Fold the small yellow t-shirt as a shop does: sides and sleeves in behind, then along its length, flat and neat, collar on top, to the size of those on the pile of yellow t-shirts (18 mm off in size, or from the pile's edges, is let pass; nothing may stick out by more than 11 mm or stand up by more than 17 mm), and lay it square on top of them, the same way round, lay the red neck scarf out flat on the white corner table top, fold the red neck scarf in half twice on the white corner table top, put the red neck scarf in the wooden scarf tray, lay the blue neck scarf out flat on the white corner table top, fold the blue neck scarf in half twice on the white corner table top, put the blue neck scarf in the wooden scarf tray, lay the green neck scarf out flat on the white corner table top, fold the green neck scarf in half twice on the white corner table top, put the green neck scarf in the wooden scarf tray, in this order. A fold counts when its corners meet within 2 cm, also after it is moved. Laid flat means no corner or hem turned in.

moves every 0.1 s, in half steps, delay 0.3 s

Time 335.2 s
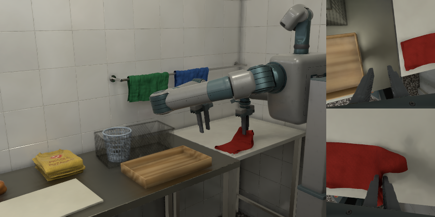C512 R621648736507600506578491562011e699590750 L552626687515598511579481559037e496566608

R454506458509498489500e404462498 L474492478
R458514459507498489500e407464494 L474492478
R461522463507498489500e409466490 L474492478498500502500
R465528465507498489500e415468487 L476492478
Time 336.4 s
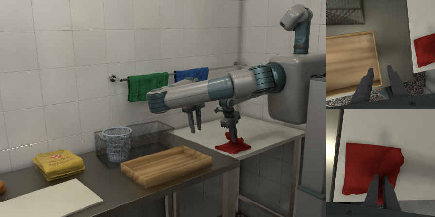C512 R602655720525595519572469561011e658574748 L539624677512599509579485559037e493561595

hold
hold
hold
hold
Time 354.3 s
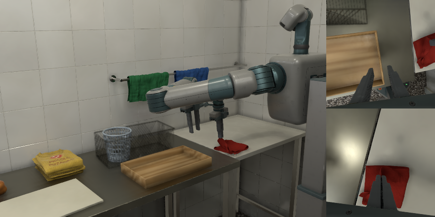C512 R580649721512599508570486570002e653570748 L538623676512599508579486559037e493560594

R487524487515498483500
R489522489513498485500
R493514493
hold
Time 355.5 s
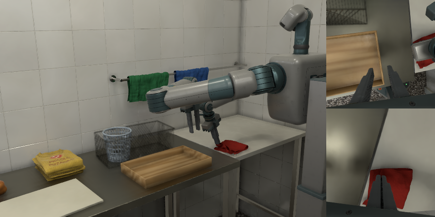C512 R576656717530593522564463567002e632572733 L538623676512599509579486559037e493560594

R497502482506500496500 L480498482
R499504484506500496500 L478498480504500496500
R499508488504500496500 L478498482504500496500
R501512492504500496500 L480498482504500496500
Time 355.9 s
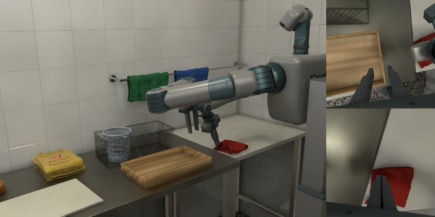C512 R575656715532592524564461566002e630572731 L535623674513599510579484559037e493560591

R501514492 L483498485
R501512494502500498500 L487498487502500498500
R504508496 L491498493502500498500
hold
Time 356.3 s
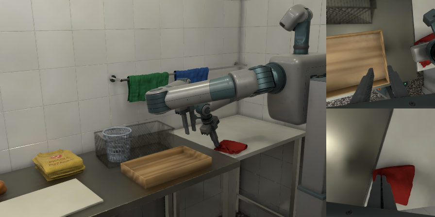C512 R574658713534590525563458565002e627573728 L532623671515598511579481558037e493559584

hold
hold
R502496500500500500512
R502494500500500500522
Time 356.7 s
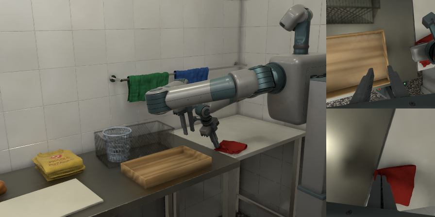C512 R574659712535590526562457565002e626574726 L530623670517598513579479558037e493558581

R502492500 L504496498
R504490500500500500504
R504490500
R502486500
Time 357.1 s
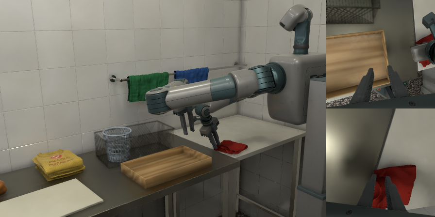C512 R574659713535590526562457565024e626574726 L530623670517598513579479558037e493558581

R496478494
R489466491
R487456487
R487450487500500502505e484470495
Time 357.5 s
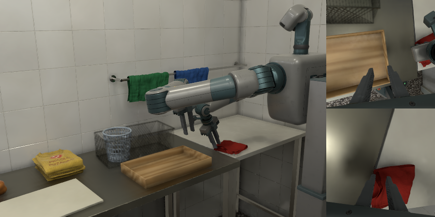C512 R574658712535590526562457565028e626574727 L530623670517598513579479558037e493558580

R491454487495500508500
R497462488489500517504
R505468492484500523500
R511472491480500526503
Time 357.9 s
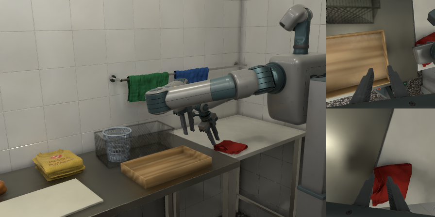C512 R572651711535590526562457565033e624571726 L530623670517598513579479558037e493558580

R519474490478500528500
R527476490478500528504
R539478489478500528500
R549480490478500528500
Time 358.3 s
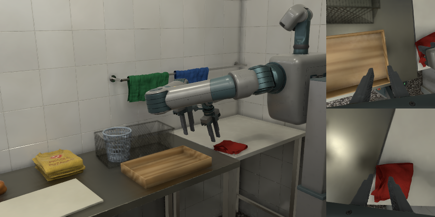C512 R572646709524595518567471568040e630568733 L530623670517598512579479558037e493558581

R560482493478500528500
R566486498480500526505e617514556
R570488500482500524500e619514550
R572492502484500521500e616514542
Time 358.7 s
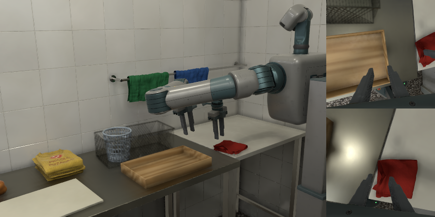C512 R578643708508599507570490571044e644569743 L530623670517598513579479558037e493558580

R568494502485500517500
R561494505487500515500
R542496502
hold
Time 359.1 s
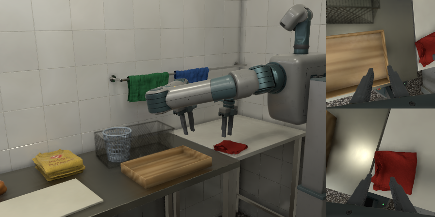C512 R588641708494600497570506571049e664571752 L530623670517598513579479558037e493558580

hold
hold
hold
hold
